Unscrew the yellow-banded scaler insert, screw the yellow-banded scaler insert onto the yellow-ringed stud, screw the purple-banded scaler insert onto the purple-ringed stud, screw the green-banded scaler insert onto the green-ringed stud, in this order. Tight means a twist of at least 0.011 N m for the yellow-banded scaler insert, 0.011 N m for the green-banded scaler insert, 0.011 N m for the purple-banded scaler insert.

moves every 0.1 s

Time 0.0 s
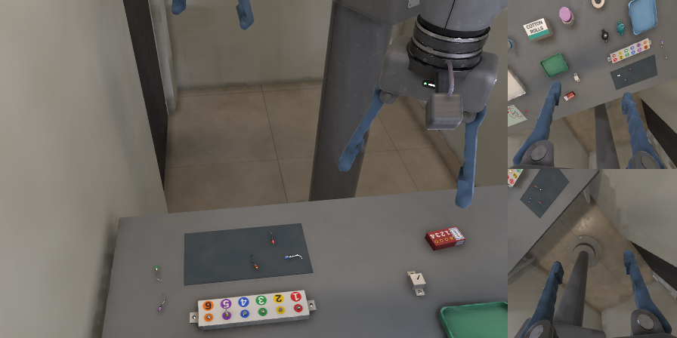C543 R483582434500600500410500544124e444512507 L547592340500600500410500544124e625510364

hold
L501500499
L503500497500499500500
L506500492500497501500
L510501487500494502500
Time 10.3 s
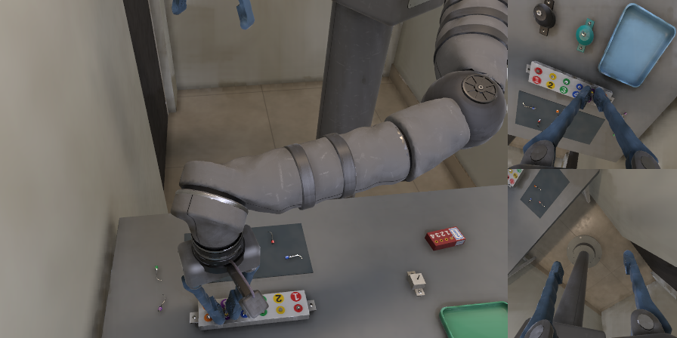C543 R483582434500600500410500544124e444512507 L490653331500600500406500466006e568579360

L503501502
L504500491
L503500490
hold
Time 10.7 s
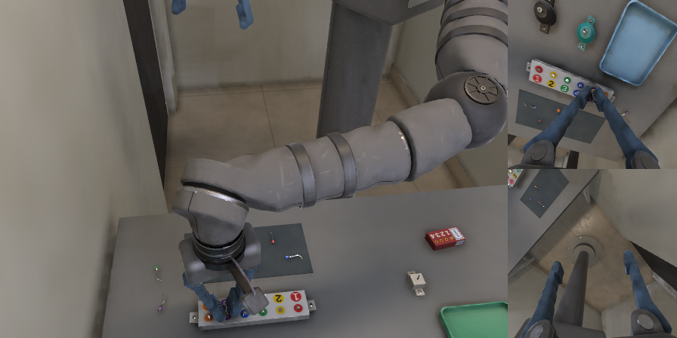C543 R483582434500600500410500545124e444512508 L491653330500600500406500466006e569580359

L500500497
hold
hold
L500500500
L498500503
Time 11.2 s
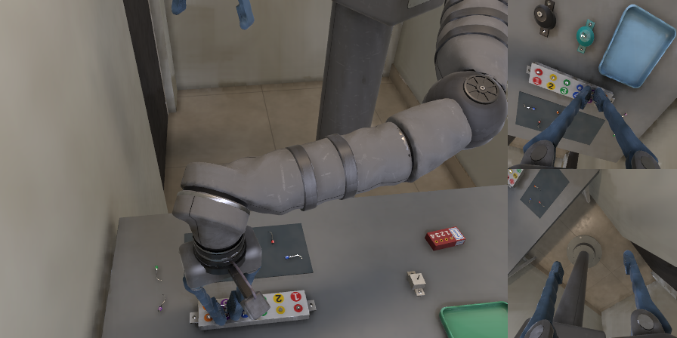C543 R483582434500600500410500544124e444512507 L491653330500600500406500466006e568579359

L494501508
L495501510
L499501510
L504501502
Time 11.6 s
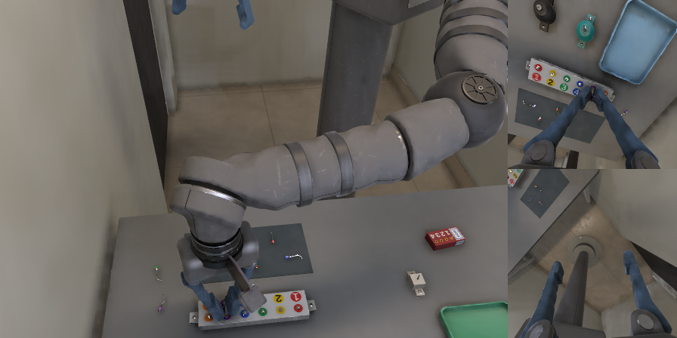C543 R483582434500600500410500544124e444512507 L490653332500600500406500466006e568580360

L510501487
L509501479
L504501480
L499501491
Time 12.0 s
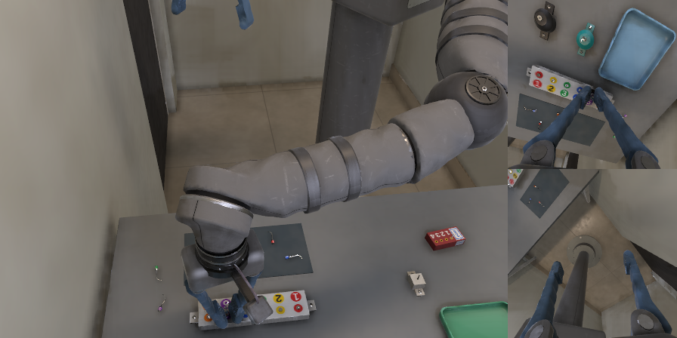C543 R483582434500600500410500545124e444512508 L492653328500600500406500466006e569579359

R500500500 L497501504
L497500510
L498500509
R500500500
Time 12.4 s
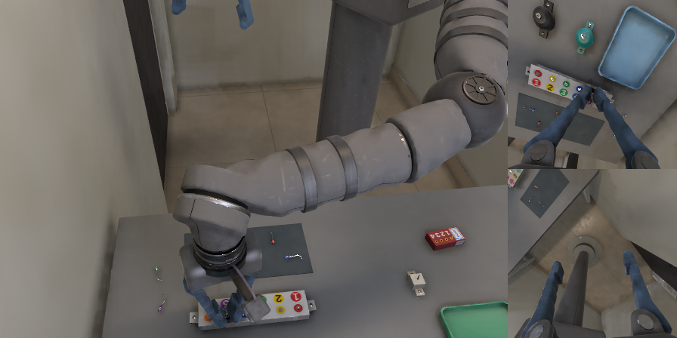C543 R483582434500600500410500544124e444512507 L491653329500600500406500466006e568580360

hold
hold
L500500500500500500494
hold
L500500500
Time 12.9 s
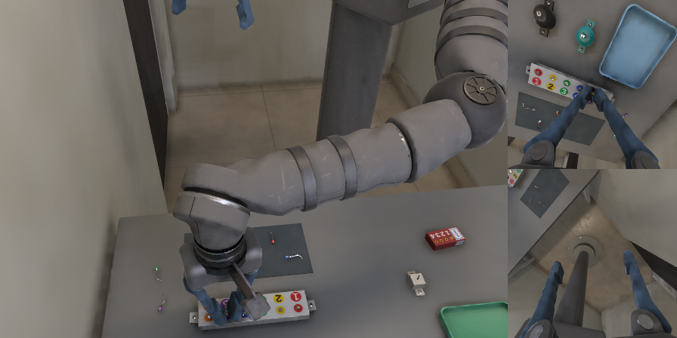C543 R483582434500600500410500544124e444512507 L491654330500600500406500466005e568580360

hold
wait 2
L500500500500499500500
L500500500500492500500
L500500500500485500500
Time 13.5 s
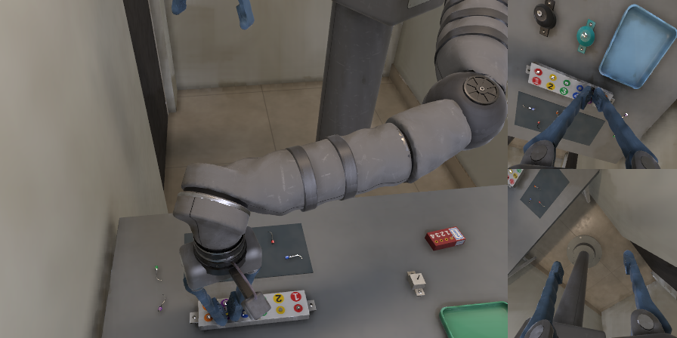C543 R483582434500600500410500544124e444512507 L491654330500600500407500464004e568580359

L500498500500479500500
L500497500500477500500
L500497500500483500500
hold
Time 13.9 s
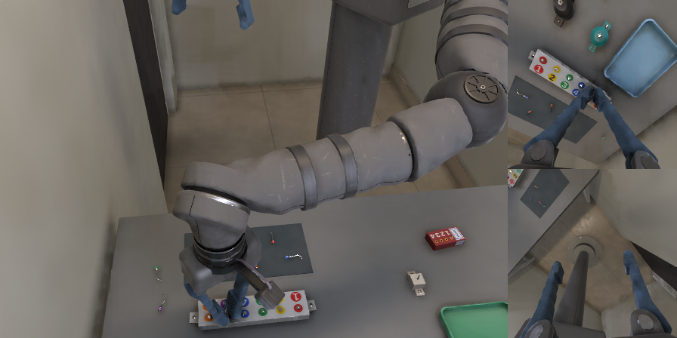C543 R483582434500600500410500544124e444512507 L491653330500600500417500444004e568579359

hold
hold
hold
L500499500
L500497500
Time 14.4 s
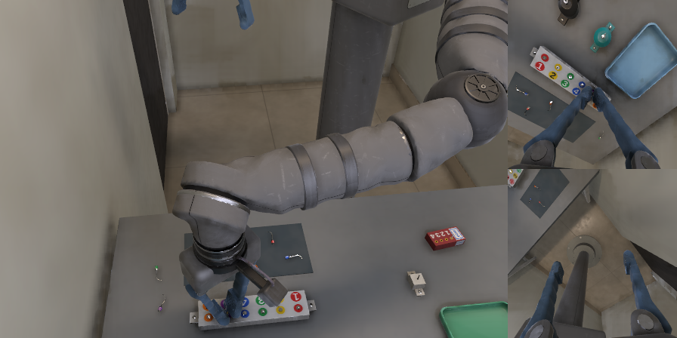C543 R483582434500600500410500544124e444512507 L491653330500600500419500442004e568579359

L503494500500503500500
L508493501500508500500
L517493502500519500500
L527494503501530500500
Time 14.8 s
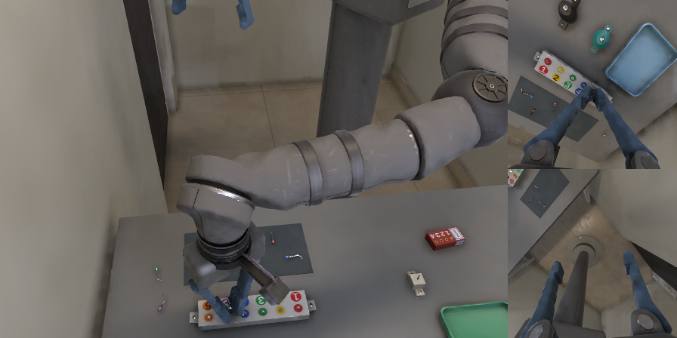C543 R483582434500600500410500544124e444512507 L493651330500600499414500448004e571578358

L534496504501539500500e538497491
L538499504501543500500
L537502504501543499500
L534504504501538499500
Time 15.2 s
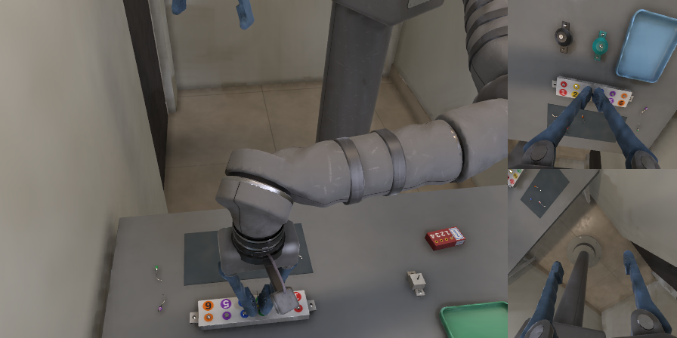C543 R483582434500600500410500544124e444512507 L504650331500600500400500491004e584578355

L526506503501528499500
L518506502500518500500
L510505501
L505503501
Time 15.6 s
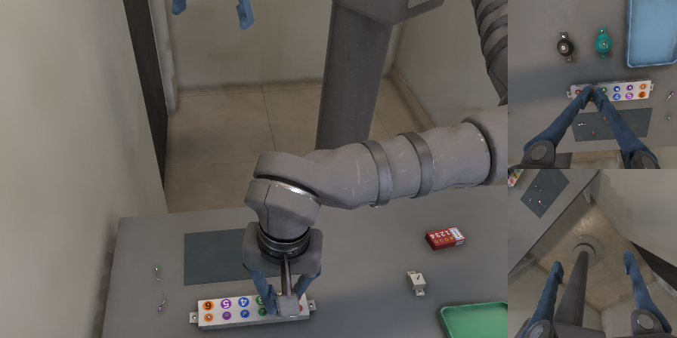C543 R483582434500600500410500544124e444512507 L511652332500600500401500517004e591578355

hold
hold
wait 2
L500501500
L500503500
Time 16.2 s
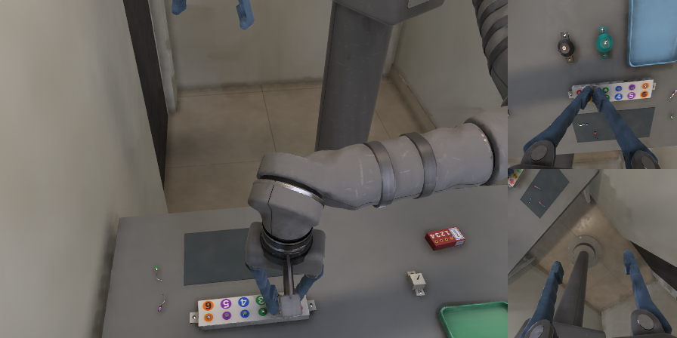C543 R483582434500600500410500544124e444512507 L512652332500600500402500517004e592579355

hold
L500503500
L500503500
L500503500
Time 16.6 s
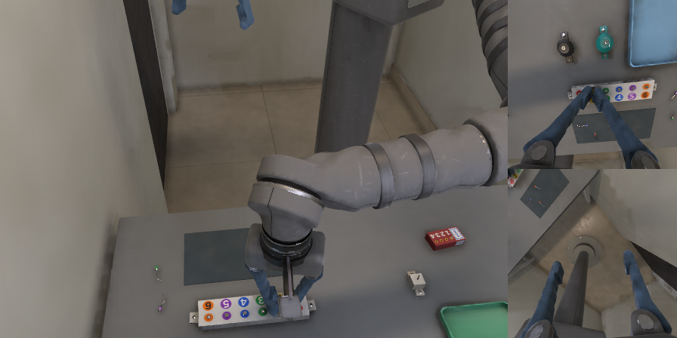C543 R483582434500600500410500544124e444512507 L512653332500600500402500517004e592579355

hold
hold
L500500500
hold
hold
